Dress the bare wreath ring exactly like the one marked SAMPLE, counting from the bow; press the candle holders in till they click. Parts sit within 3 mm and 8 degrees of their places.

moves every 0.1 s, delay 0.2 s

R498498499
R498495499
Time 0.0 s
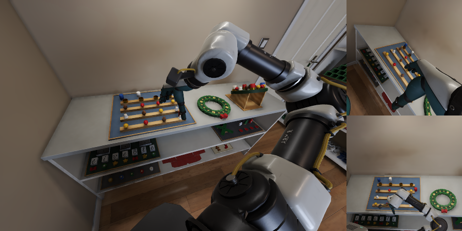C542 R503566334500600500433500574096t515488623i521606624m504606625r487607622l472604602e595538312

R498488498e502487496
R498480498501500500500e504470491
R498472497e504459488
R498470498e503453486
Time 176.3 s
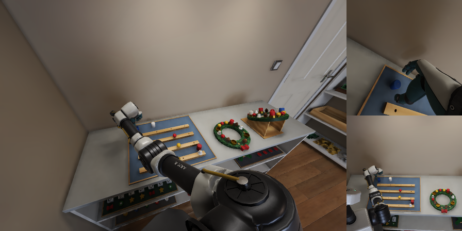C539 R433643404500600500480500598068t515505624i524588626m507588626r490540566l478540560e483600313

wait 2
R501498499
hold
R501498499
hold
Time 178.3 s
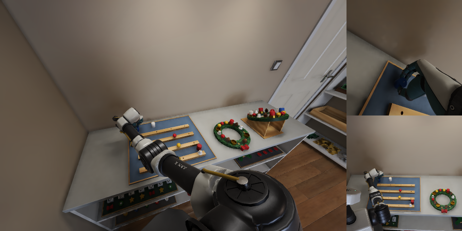C539 R433653404500600500480500598023t515526624i524564625m506563625r490540564l479540558e483600313

R501476498l500500498
R503466498r500500497l500500498
R512462498500503500500
R526462498500508500500i499494499m500495499r500501497l500501498
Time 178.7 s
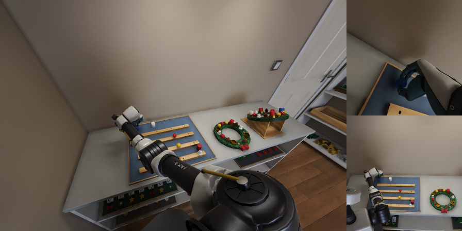C539 R433649404500600500480500598023t515526624i524564625m506563625r491540561l479540555e483600313

R541471499500513499500t501513497l500501498
R551483499500516500500t501514496i499493498m500493498l500501498
R558493499499518500500t501516496i499491498m500492497r499501499
R560497499499519500500t501516495i499491497l500501499
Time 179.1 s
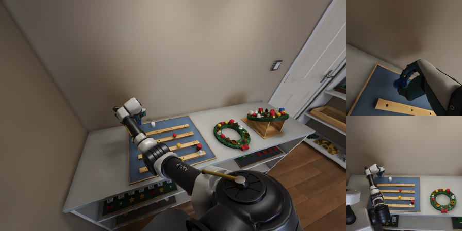C539 R442635404500600501489499599023t515526624i524564625m506563626r491541558l479541553e487604313

R559498499500519499500r499501499l500501499
R558499499500519499500r500502499
R558498499500519499500
R558497499500518500500
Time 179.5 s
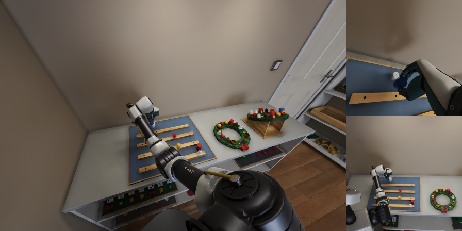C539 R465634405499600500514500599022t515526624i524563625m506563626r490541556l478542551e499613313

R559498499500518500500
R559498499499518500500t502514497i498493498
R558498499499519499500t501512497i499494498m500494497
R558498499500518499500t501511498m500494498
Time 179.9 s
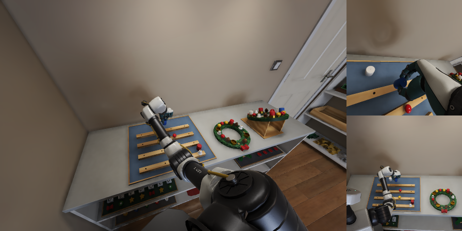C539 R488634405500600501539499592022t515526624i524563625m506563626r490543556l478542551e513617316

R557498499500518499500
R558498499500518500500i499495499
R558497499500518500500t502512497
R558498498500518500500
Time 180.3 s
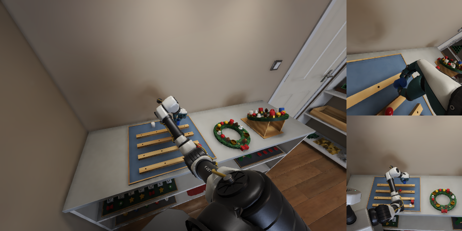C539 R512634405500600500561500579023t515525624i524563625m507563626r490543556l478542551e529617318

R557497499500518500500
R558498499500519500500
R559497499500519499500
R558498498500518499500i498494498
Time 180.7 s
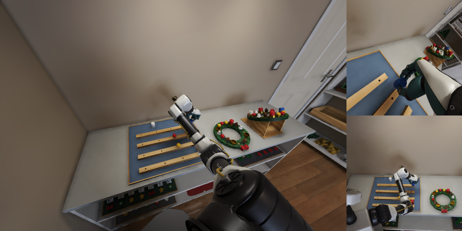C539 R534634406500600501579500562023t515526624i524564625m507563626r490543556l478542551e547613320

R558497498500518500500t501512497i498493498
R558497499500518500500i499494498
R557497499500518500500
R555499499500517500500
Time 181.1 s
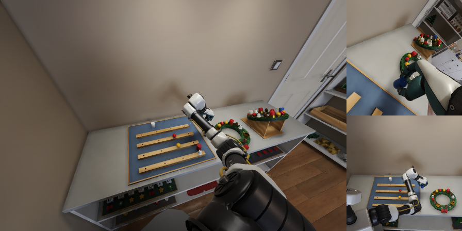C539 R558634406500600500592500540023t515526624i524564625m507563626r490543556l478542551e563604321

R547503498500515500500
R534510498500511500500t501513497i499493498m499493497
R520514498500507499500t501515496m499492497
R508514499t501513497m499493497
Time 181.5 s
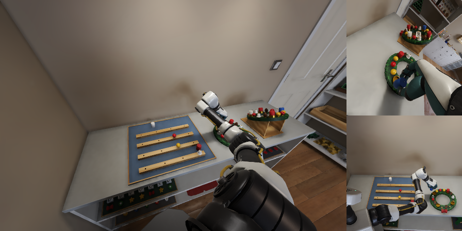C539 R579635406500600500598500517023t515526624i524564625m507563626r490543556l478542551e573595322

R501511499t501512497i498494498
R499506498m500494498
R499502498
Ri499494499
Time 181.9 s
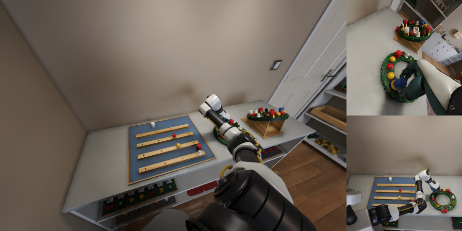C539 R585641406500600500599500511022t515526624i524564625m506563625r490543556l478542551e571597322

hold
hold
hold
hold
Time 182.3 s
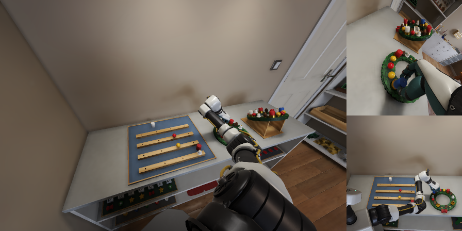C539 R585642406500600500599500511023t515526624i523564626m506563626r490543556l478542551e570598322

hold
hold
R499498498
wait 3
R500499498
R501501498t500511497
R502502498
R501503498
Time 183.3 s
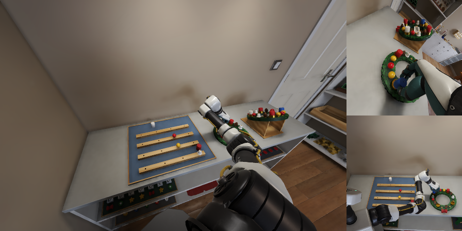C539 R585642406500600500599500511023t515526624i523564626m506563626r490543556l478542551e570598322

R500503498
R500502498
R500501498
R500500498
